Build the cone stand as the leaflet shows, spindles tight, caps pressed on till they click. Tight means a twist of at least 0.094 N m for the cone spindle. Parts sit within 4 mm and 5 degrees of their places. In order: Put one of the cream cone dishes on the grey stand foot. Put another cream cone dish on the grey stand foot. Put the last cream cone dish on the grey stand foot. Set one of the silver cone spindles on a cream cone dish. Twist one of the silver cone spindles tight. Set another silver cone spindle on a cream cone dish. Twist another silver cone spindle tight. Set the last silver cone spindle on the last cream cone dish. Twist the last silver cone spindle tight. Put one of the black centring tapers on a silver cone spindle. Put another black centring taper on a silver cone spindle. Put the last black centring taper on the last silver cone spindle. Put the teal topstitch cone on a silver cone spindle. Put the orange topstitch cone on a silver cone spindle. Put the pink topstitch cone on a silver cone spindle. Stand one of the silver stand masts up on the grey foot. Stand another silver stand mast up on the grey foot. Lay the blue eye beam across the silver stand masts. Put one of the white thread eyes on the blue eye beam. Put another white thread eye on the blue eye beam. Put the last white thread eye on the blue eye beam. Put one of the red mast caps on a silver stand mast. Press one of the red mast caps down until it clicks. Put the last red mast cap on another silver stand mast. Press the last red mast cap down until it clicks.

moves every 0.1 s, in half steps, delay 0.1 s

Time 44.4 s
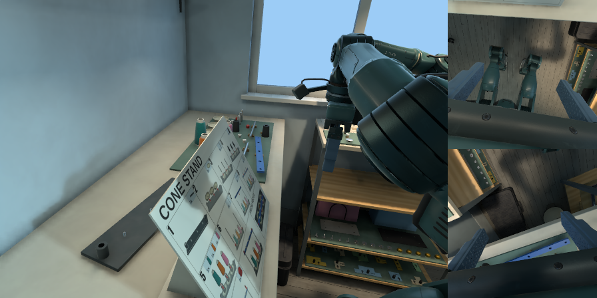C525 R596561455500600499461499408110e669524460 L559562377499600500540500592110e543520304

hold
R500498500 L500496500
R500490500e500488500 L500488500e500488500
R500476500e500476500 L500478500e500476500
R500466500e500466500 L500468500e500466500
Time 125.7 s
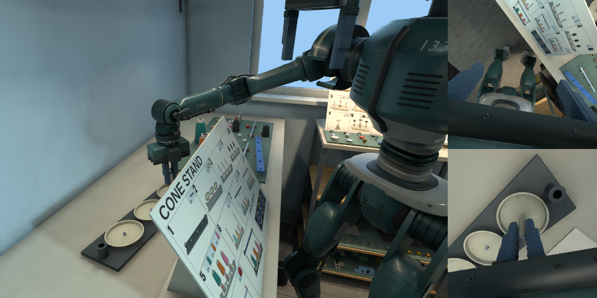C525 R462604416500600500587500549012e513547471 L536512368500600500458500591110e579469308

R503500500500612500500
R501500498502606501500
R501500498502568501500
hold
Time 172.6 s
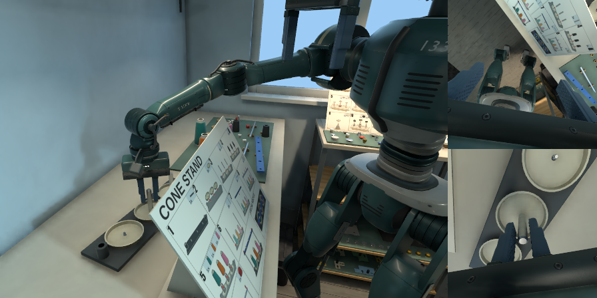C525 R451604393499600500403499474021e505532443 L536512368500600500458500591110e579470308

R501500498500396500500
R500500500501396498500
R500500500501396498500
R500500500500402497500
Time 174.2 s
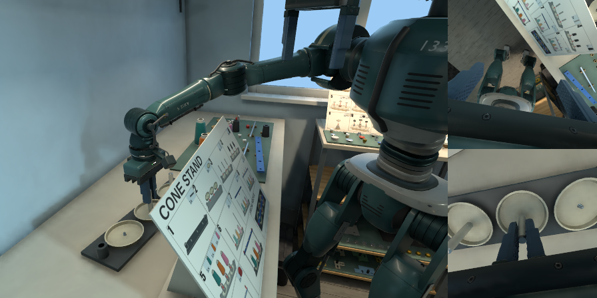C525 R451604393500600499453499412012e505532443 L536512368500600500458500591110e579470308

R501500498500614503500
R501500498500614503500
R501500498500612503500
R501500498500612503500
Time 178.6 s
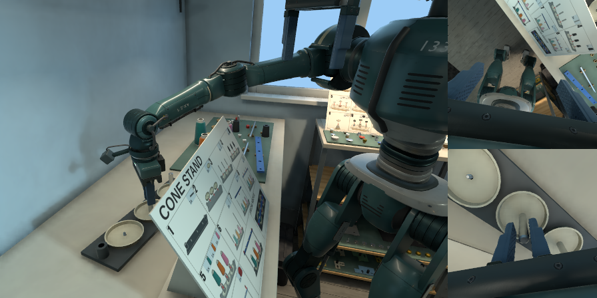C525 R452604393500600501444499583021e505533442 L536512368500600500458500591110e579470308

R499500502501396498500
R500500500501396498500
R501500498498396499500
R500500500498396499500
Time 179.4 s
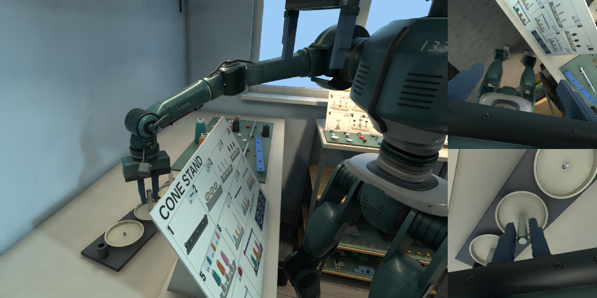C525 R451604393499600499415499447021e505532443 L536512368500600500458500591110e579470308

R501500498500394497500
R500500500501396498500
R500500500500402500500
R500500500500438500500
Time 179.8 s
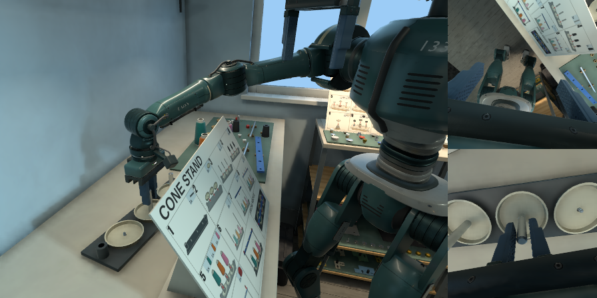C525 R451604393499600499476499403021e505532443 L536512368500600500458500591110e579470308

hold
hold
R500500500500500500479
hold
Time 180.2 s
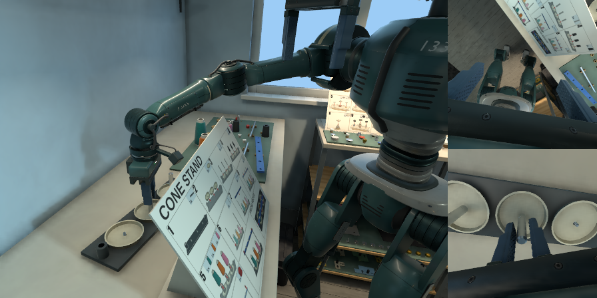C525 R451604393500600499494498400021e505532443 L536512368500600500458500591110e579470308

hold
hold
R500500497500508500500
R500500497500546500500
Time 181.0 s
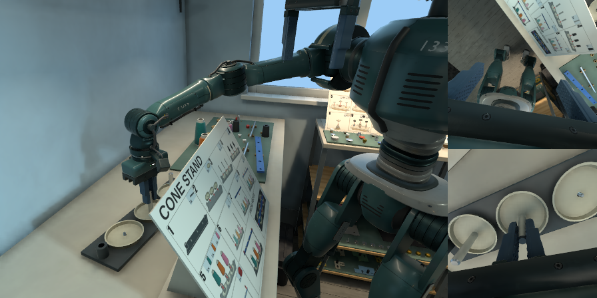C525 R451604393500600499436499424012e505532443 L536512368500600500458500591110e579470308

R498500499500614503500
R500500500500612503500
R500500500500614503500
R500500500500614503500
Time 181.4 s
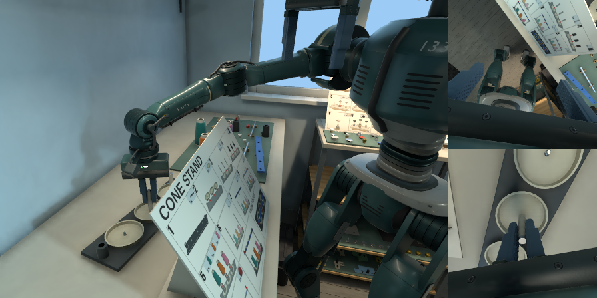C525 R451604393500600500401500486012e505533443 L536512368500600500458500591110e579470308

R500500500502612504500
R500500500502614504500
R502500501502614504500
R503500500502612504500e498494499
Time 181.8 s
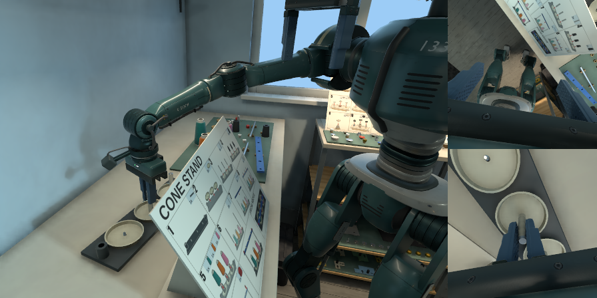C525 R451604393500600500430500572012e505533442 L536512368500600500458500591110e579470308

R503500500500614503500
R503500500502614501500
R503500500502612501500
R503500500503612500500
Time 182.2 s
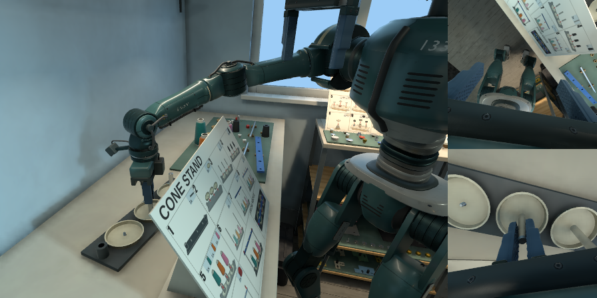C525 R451604393500600500507500600012e505532442 L536512368500600500458500591110e579469308

R504500498503612500500
R504498498503614500500
R504498498503612500500
R503498497502612501500
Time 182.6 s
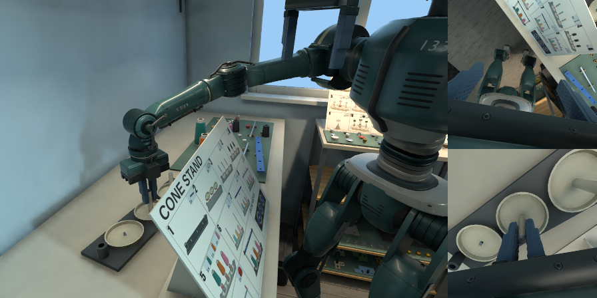C525 R451604393501600500579499562012e505533442 L536512368500600500458500591110e579469308

R503498497500614500500
R503498497500614500500
R503498497500604500500
R503498497500566500500
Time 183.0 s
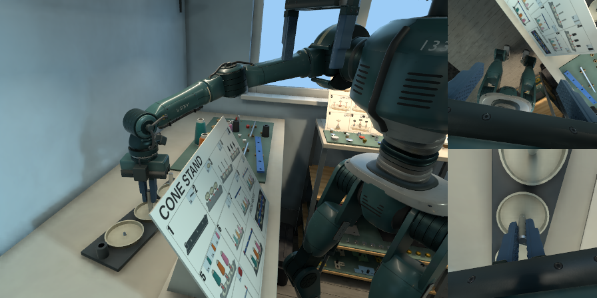C525 R451605393501600500599499484012e506533442 L536512368500600500458500591110e579469308

hold
hold
hold
R501500496498500499510
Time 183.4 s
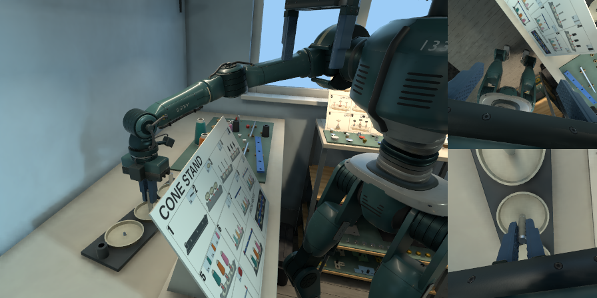C525 R451605393501600500593499464012e506533442 L536512368500600500458500591110e579469308

R501500496498500499509
R500500500500498500500
hold
R500500503500476500500
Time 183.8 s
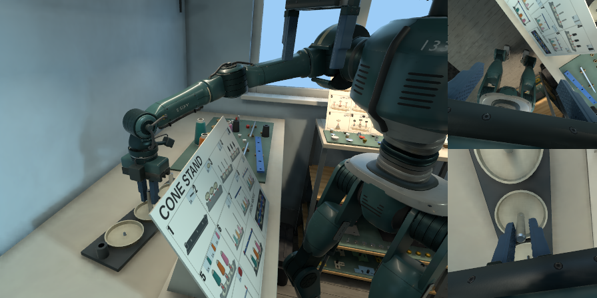C525 R452604393501600499594499465021e506533442 L536512368500600500458500591110e579469308

R502500501500436500500
R500500500501406498500
R499500502501394498500
R500500500501394498500
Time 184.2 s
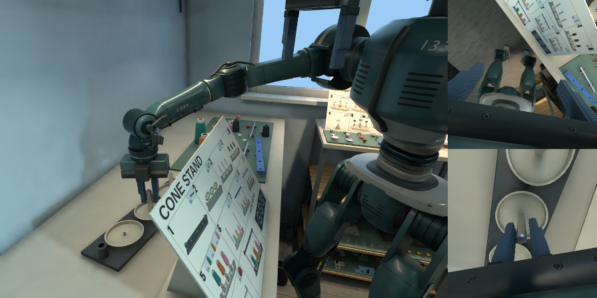C525 R452604393501600500600499504021e506533442 L536512368500600500458500591110e579469308

R500500500500394500500
R500500500498392499500
R499500502501394498500
R499500502501394498500
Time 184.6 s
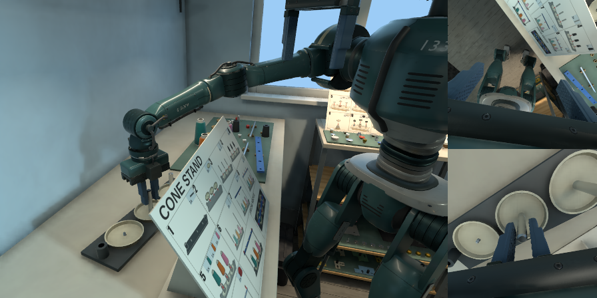C525 R452604393501600501560499580021e506533441 L536512368500600500458500591110e579469308

R500500500500394500500
R500500500498394499500
R498500499501394498500
R498500499501394498500
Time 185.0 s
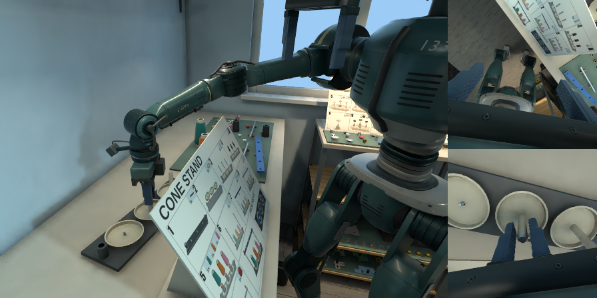C525 R451605393500600501486499599021e505533442 L536512368500600500458500591110e579469308

R500500500500394500500
R500500500498394499500
R500500500501394498500
R500500500501394498500
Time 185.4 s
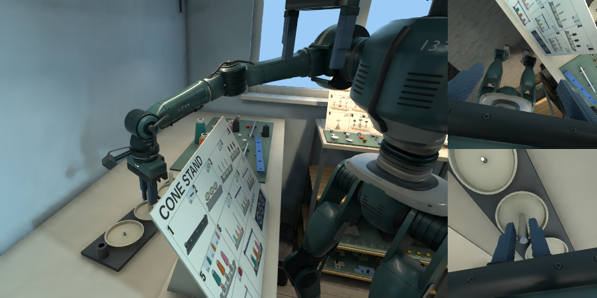C525 R451605393499600501420499561021e505533442 L536512368500600500458500591110e579469308

R500500500501394498500
R500500500498394499500
R498500499498394499500
R500500500501394498500
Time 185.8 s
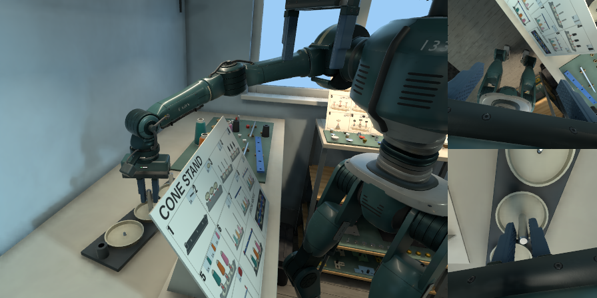C525 R451605393499600499401498487021e505532443 L536512368500600500458500591110e579469308

R501500498501396498500
R501500498501394498500
R500500500500394500500
R500500500498394499500
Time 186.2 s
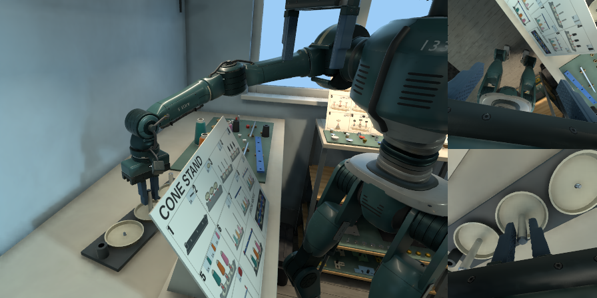C525 R451605393499600499439499421021e505532443 L536512368500600500458500591110e579469308

R500500500500394497500
R500500500501394498500
R501500498501394498500
R500500500501418498500
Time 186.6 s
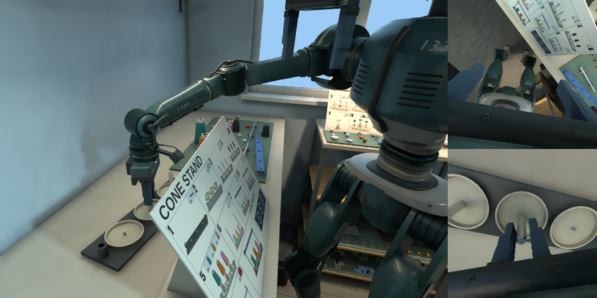C525 R451605393500600498513498401021e505532443 L536512368500600500458500591110e579469308

R500500500500460500500
hold
hold
R500500500500500500479
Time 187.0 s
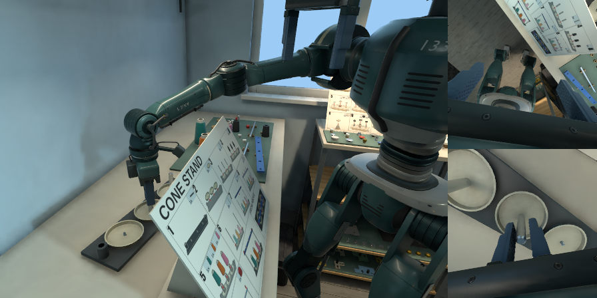C525 R452605393500600498539498408021e505532443 L536512368500600500458500591110e579469308

hold
hold
hold
hold
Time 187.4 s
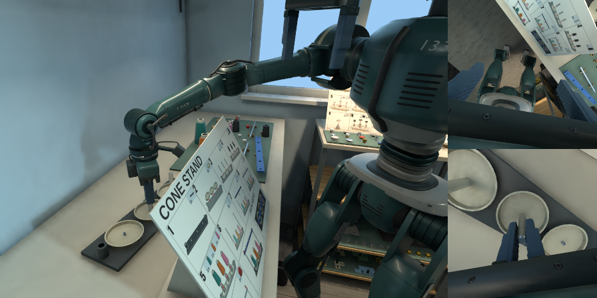C525 R451605393500600499539499408012e505532443 L536512368500600500458500591110e579469308

hold
R501500498500524500500
R501500498500566500500
R500500497499598502500
R500500497499608502500
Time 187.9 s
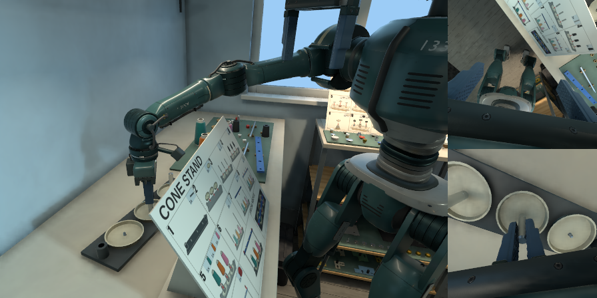C525 R451605393500600499509499400012e505532443 L536512368500600500458500591110e579469308

R500500497500608503500
R500500497500608503500
R500500497499608502500
R501500498499608502500
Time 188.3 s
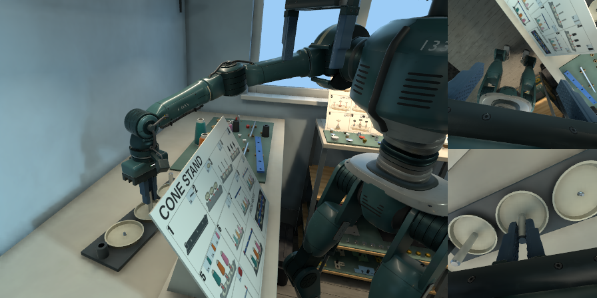C525 R451605393499600499443499418012e505532443 L536512368500600500458500591110e579469308

R501500498500608503500
R501500498500608503500
R501500498500608503500
R501500498500608503500
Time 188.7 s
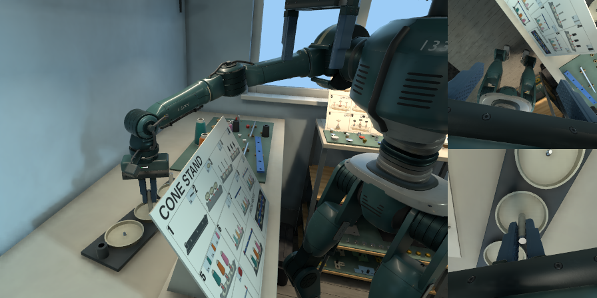C525 R451605393499600500400499494012e505533443 L536512368500600500458500591110e579469308

R501500498500608503500
R501498498500608503500
R501498498500610503500e500492503
R501498498502608504500
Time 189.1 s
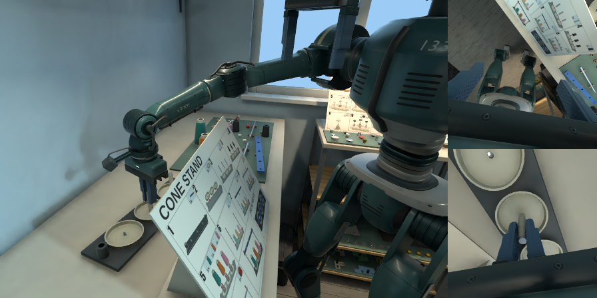C525 R451605393501600501426500567012e506533442 L536512368500600500458500591110e579469308

R501498498502608504500
R501498498502608504500
R501498498502608504500
R501498498503608503500
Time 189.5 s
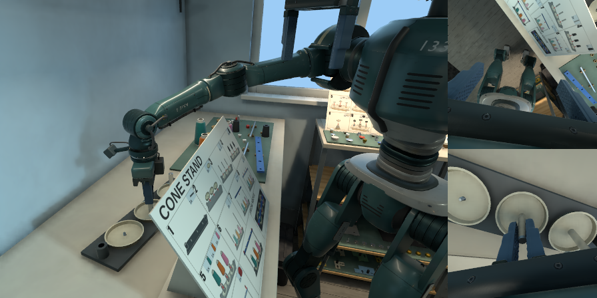C525 R451605393501600500497500600012e505533441 L536512368500600500458500591110e579470308

R503498500503608503500
R503498500502608501500
R501498498503608500500
R503498497503608500500
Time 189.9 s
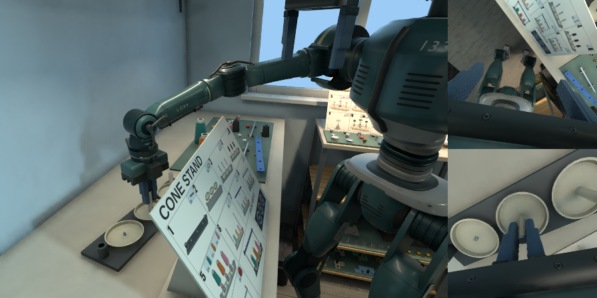C525 R451605393501600500570500572012e505533442 L536512368500600500458500591110e579470308

R503498497502608501500
R501498498500608500500
R501498498500584500500
R502498501501544498500
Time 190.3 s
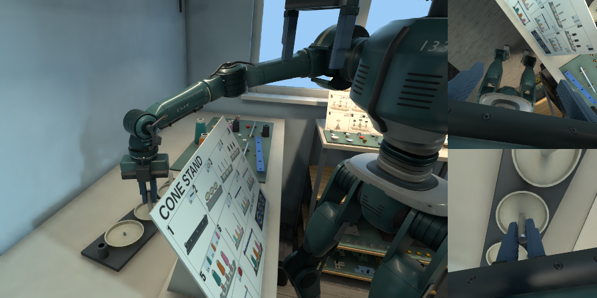C525 R451605393501600499600499503012e505533442 L536512368500600500458500591110e579470308

R502498501
hold
hold
R502498501500512500500
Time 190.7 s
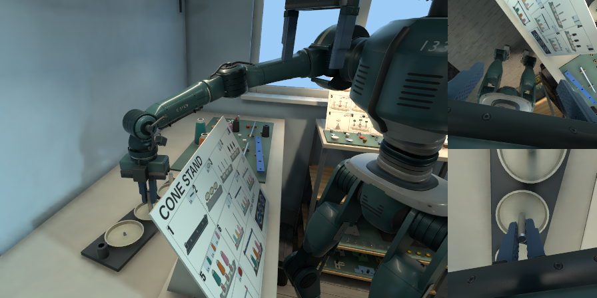C525 R451605393501600500600499492012e506533441 L536512368500600500458500591110e579470308

R502498501500522500500
hold
R503498503501506498500
hold
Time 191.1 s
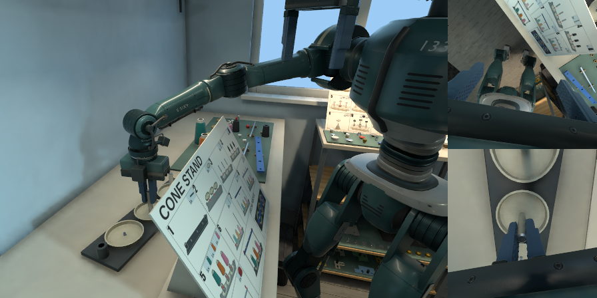C525 R451605393501600499598499482012e505533442 L536512368500600500458500591110e579470308

hold
R503498503500512500500
R503498503500522500500
R502498501500516497500
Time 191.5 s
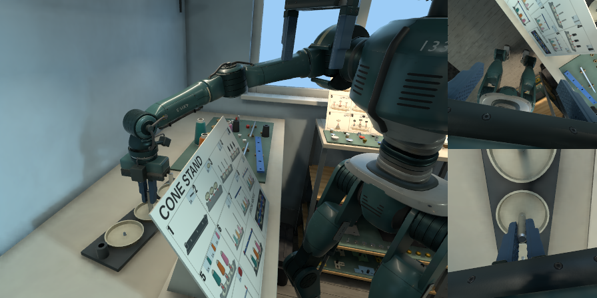C525 R451605393500600499597499476012e505533442 L536512368500600500458500591110e579470308

hold
hold
hold
R503498500500512500500
R503498500500522500500
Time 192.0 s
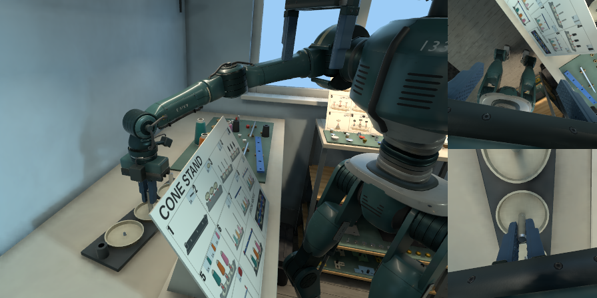C525 R451605393501600499596499472012e506533442 L536512368500600500458500591110e579470308

R503498500500518500500
hold
hold
R503498500501500498512
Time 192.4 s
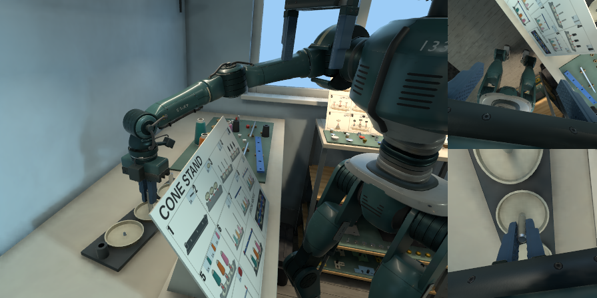C525 R451605393500600499592499462012e505533442 L536512368500600500458500591110e579470308

hold
hold
hold
R499502502
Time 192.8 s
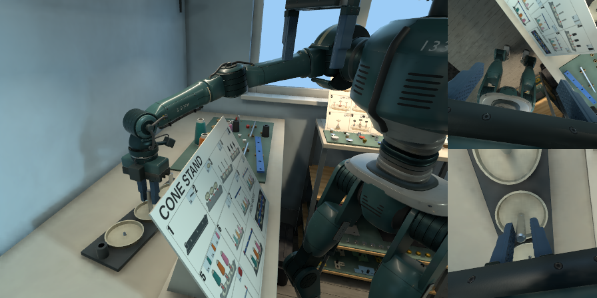C525 R452604393501600500592499462024e506533442 L536512368500600500458500591110e579470308

hold
hold
hold
R500476500
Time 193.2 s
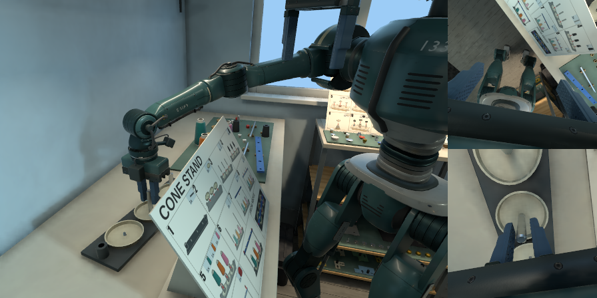C525 R451605393501600500592499462024e506533442 L536512368500600500458500591110e579470308

R502448501
R502416507499498502500
R506406518498492499508
R513410543498478499500
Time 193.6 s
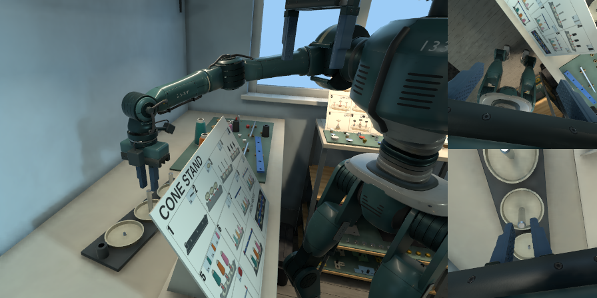C525 R452592394501600499593499463024e504528446 L536512368500600500458500591110e579470308

R527428567500464500500
R534458589500454500500
R540482602501448498500
R541498606501446498500
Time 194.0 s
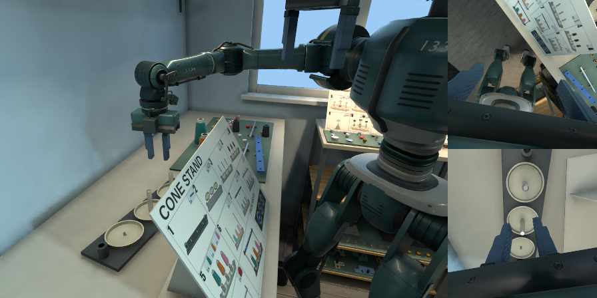C525 R458579409500600499600500490032e505521464 L536512368500600500458500591110e579470308

R543502604500446497500
R544504606500446497500e547490600
R544504606501446498500
R543502607501446498500
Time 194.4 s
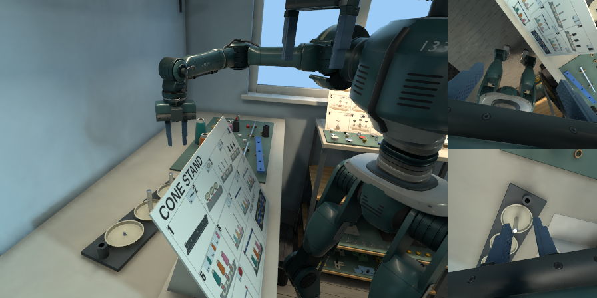C525 R467579432501600499596500529032e513520487 L536512368500600500458500591110e579470308

R541502606501446498500
R541502606501446498500
R541502606501446498500
R541500603500446497500
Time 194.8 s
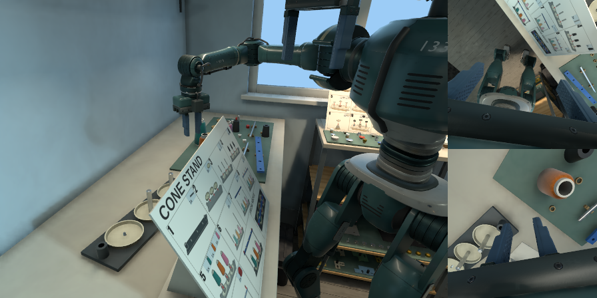C525 R475580452500600500579500561032e527518505 L536512368500600500458500591110e579470308

R541500603498446499500
R541500606500446500500
R543502607501446498500
R543502604501446498500
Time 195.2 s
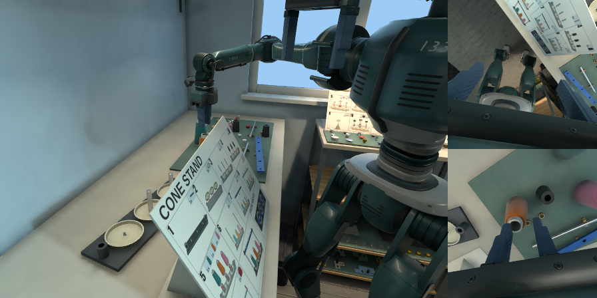C525 R485580477500600499545501589032e544516518 L536512368500600500458500591110e579470308

R541500603501446498500
R543500604501444498500e576494525
R543500604501444498500
R544502606501446498500
